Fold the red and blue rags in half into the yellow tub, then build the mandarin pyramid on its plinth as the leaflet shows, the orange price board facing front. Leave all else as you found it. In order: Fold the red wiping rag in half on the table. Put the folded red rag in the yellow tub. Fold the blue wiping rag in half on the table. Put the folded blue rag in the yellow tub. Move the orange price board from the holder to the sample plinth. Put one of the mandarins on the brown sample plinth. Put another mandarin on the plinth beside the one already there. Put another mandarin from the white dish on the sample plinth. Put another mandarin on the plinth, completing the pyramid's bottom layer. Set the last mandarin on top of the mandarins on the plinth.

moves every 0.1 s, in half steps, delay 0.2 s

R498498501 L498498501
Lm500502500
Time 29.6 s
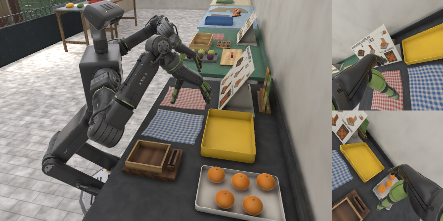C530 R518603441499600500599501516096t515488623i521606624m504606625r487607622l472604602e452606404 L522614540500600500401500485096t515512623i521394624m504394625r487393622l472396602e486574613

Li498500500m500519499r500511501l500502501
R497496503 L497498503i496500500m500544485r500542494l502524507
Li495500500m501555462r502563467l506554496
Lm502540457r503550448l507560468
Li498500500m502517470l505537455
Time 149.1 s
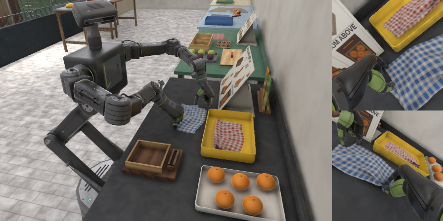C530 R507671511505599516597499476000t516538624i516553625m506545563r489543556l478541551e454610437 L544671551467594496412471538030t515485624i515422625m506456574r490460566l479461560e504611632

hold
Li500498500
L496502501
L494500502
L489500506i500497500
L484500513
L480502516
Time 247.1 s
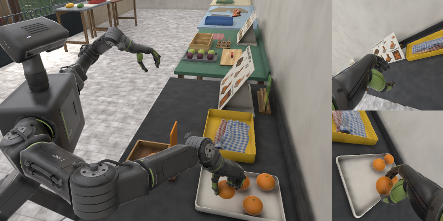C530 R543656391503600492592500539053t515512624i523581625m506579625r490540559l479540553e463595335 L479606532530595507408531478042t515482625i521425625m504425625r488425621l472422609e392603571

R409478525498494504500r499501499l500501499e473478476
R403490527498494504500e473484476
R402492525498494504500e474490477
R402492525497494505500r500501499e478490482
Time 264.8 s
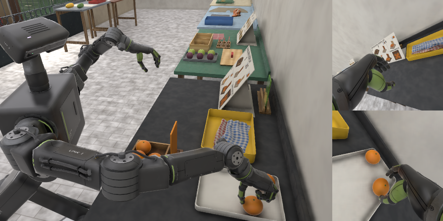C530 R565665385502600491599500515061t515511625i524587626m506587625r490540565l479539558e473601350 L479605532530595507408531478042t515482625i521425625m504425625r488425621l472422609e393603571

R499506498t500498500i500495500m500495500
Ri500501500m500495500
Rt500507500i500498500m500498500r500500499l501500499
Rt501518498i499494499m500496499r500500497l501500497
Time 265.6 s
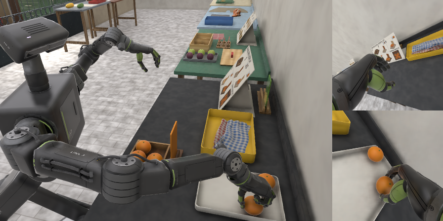C530 R565669385502600491599500515053t515514624i524583625m506582625r490540563l479539557e473604351 L478605532530595507408531478042t515482625i521425625m504425625r488425621l472422609e393603571

Rr500500497l500500498
R499496498i499488499l500500498
R499480498i499489499r500501497l500500498
R499458498
R497434500
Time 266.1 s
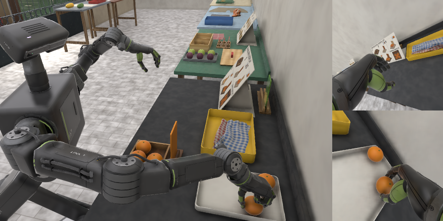C530 R565669385502600491599500515052t515514624i524581625m507581625r490540559l479539554e473604351 L479605532530595507408531478042t515482625i521425625m504425625r488425621l472422609e393603571

R491422502t501522496r499501499l500501499
R466424509501500502500
R435438519501500504500e474448465
R413462526499498506500r500501499l500501499e469456458
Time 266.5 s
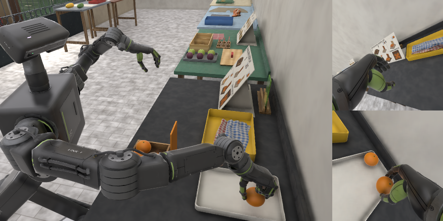C530 R565657385502600491599499515052t515514624i524581625m507581625r490541557l479539552e472598350 L479605532530595507408531478042t515482625i521425625m504425625r488425621l472422609e393603571

R403484532499498506500
R398494533499500506500
R398494533499498508500
R398494533499498508500
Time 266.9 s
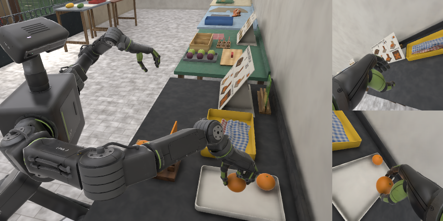C530 R548648391499600491599502516052t515514624i524581625m507581625r490542556l478541551e466590341 L478605532530595507408531478042t515482625i521425625m504425625r488425621l472422609e393603571

R398494533498498507500
R397494532499498508500
R397494532e484480490
R398494533501500507500
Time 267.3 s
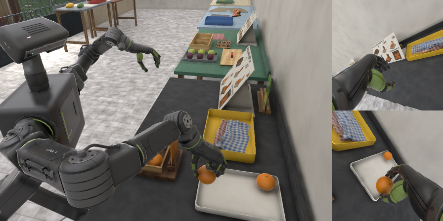C530 R526647398495599490598507517052t515514624i524581625m507581625r490542556l478541551e460586335 L479605532530595507408531478042t515482625i521425625m504425625r488425621l472422609e393603571

R398494533499498508500
R400494535499498508500
R401494539
R409494553500498503500
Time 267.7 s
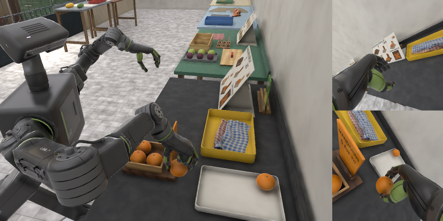C530 R503645405491599490598511518052t515514624i524581625m507581625r490542556l478541551e458582333 L479605532530595507408531478042t515482625i521425625m504425625r488425621l472422609e393603571

R422494569499498498500e532466562
R443494585502500493500e541462588
R464496596503498487500
R481500600505492483500
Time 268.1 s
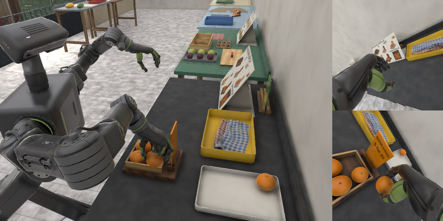C530 R484644416490599489597512519052t515514624i524581625m507581625r490542556l478541551e461577341 L478605532530595507408531478042t515482625i521425625m504425625r488425621l472422609e393603571

R493506596506486482500
R509512575507478484500
R521518555507470484500
R526520538506468485500
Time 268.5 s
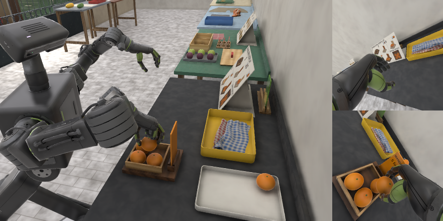C530 R479644436501600491597501523052t515514624i524581625m507581625r490542556l478541551e470573363 L478606532530595507408531478042t515482625i521425625m504425625r488425621l472422609e393603571

R527518530506470488500
R520512522505478491500
R512508511502486493500
R507502505502492496500
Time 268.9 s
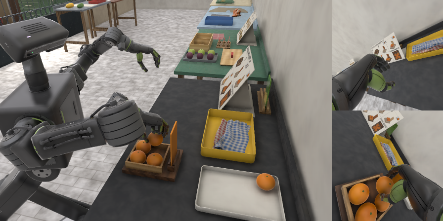C530 R485649449514599498588488545052t515514624i524581625m507581625r490542556l478541551e473578367 L479605532530595507408531478042t515482625i521425625m504425625r488425621l472422609e393602571

R504500502502496499500
R502498499502498499500
hold
R497498497
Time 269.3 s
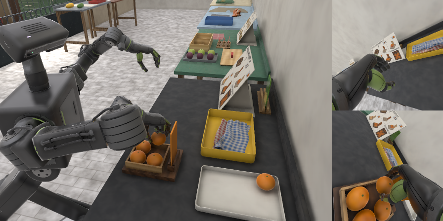C530 R487650451517599501584485551052t515514624i524581625m507581625r490542556l478541551e474580367 L478605532530595507408531478042t515482625i521425625m504425625r488425621l472422609e393602571

hold
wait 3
R499498496
hold
hold
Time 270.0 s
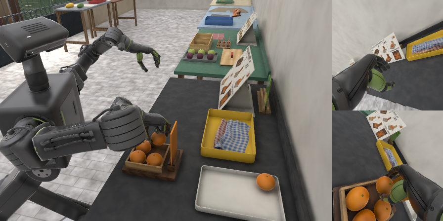C530 R487650451518598501584484552052t515514624i524581625m507581625r490542556l478541551e474580366 L479605532530595507408531478042t515482625i521425625m504425625r488425621l472422609e393602571

hold
R499516496
R498536494e506514511
R498542494e507520515
R497540497t501516497i500492499m499492498l500501500e509526514
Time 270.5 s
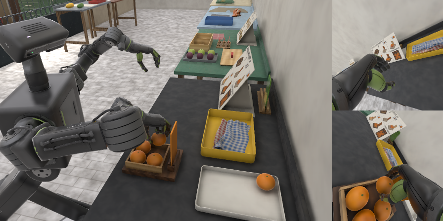C530 R487652451518598501584484552052t515514624i524581625m507581625r490542556l478541551e474581366 L478605532530595507408531478042t515482625i521425625m504425625r488425621l472422609e393602571

R499536498t500506500i500497500m500497500l500501500e509526511
R499528498500500500500t500499500i500501500m500501500l500499500e508524507
R500514497t500497500i500504500m500503500l500499500e503516507
Rt500496500i500505500m500505500e501506502
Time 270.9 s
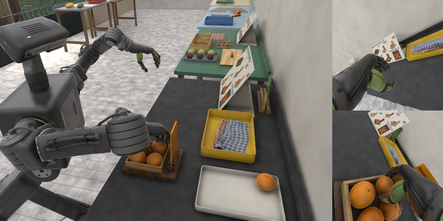C530 R487661451518598501584484552053t515514624i524581625m506581625r490542556l478542551e476586368 L479605532530595507408531478042t515482625i521425625m504425625r488425621l472422609e393603571

R497498497t500492500i500505500m500506500r500500503l500500503
Rt500494500m500504500r500499504l501499503
Rt500497500r500500505l501498506
Rr500500504
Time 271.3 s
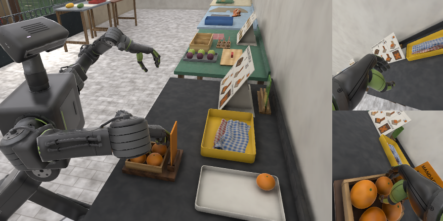C530 R487663450518598501584484552063t515508624i524587625m506586625r490542557l478541552e476588368 L479605532530595507408531478042t515482625i521425625m504425625r488425621l472422609e393603571

R499488498t500501500r500500503l501500504
R499468498r500500502l501500502
R497444497500502500500t500495500i500505500m500505500r500500502l500500502
R493424495498504501500t500495500l500500501
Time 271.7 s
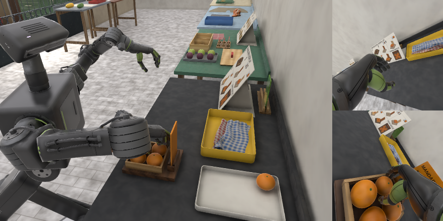C530 R487662450518598501584484552067t515505624i524588625m506588625r490542563l478539558e476588368 L479605532530595507408531478042t515482625i521425625m504425625r488425621l472422609e393603571

R486426486498510504500m500504500r500499501
R475450472495522509500r500499501
R467472462494530512500
R466484458494532515500r500499501
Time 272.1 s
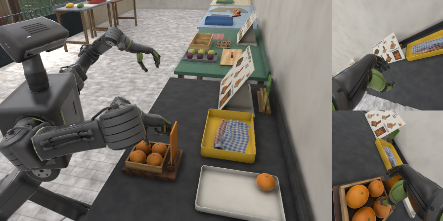C530 R486649449516599500586486548076t515501624i524592625m506592625r490542565l479539559e473578366 L478605532530595507408531478042t515482625i521425625m504425625r488425621l472422609e393603571

R472488443494532518500
R483492421494528518500
R494496404494520518500
R507500397497512518500e461510401
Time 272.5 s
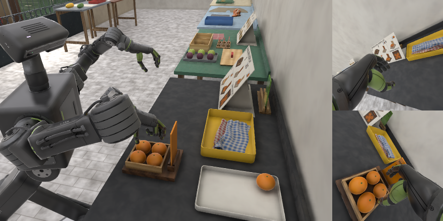C530 R479644439504600492596498527077t515501624i524592625m506593625r490540566l479539559e470573364 L478605532530595507408531478042t515482625i521425625m504425625r488425621l472422609e393603571

R529502402499508514500
R553502416496506508500
R573504441497506503500
R591506470501506494500
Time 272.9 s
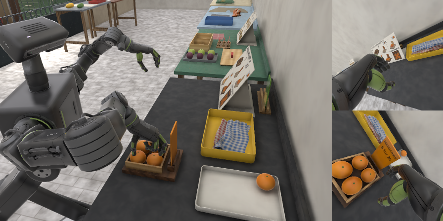C530 R480644418491599490598510516077t515501624i524592625m506593625r490540566l479539559e462575343 L478605531531595507408531478042t515482625i521425625m504425625r488425621l472422609e393602571

R601506488501504489500
R601506495500504487500e517510517
R602506499500504484500e520506525
R602504499500502484500
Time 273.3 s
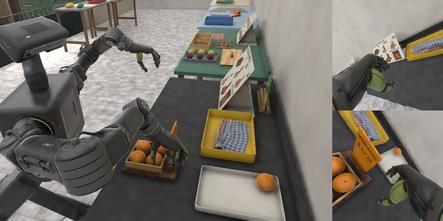C530 R500646410493599490599509512077t515501624i524592625m506593625r490540566l479539559e461581337 L478605532530595507408531478042t515482625i521425625m504425625r488425621l472422609e392603571

R602504499501502486500
R602506499503504485500
R602506499502504483500
R602504499500502484500
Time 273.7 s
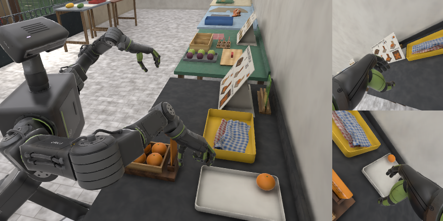C530 R520647410501599490599500510077t515501624i524592625m506593625r490540566l479539559e465583343 L478605532530595507408531478042t515482625i521425625m504425625r488425621l472422609e393603571

R601504501501502486500
R601504501503504485500
R601504501502504483500
R601504501502504483500
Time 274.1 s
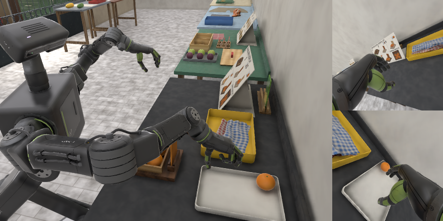C530 R546649410511599491599490507077t515501624i524592625m506593625r490540566l479539559e471588351 L479605532530595507408531478042t515482625i521425625m504425625r488425621l472422609e393603571

R599504502503504485500
R597504502501502486500
R581502501501502486500
R558500502501502489500
